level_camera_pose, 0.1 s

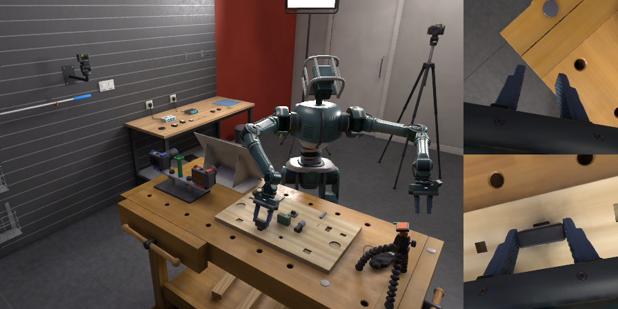R 127 901 1279, -25 92 -31, -78 0 63, 56. L 861 853 1284, -2 91 -41, -100 0 5, 40. Base. Camera 969, 0 40 92, 100 1 0
R532725570475592469422500563056 L715713571498591459400500505040 B500500500

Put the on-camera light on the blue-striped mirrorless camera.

R532725570475592469422500563043
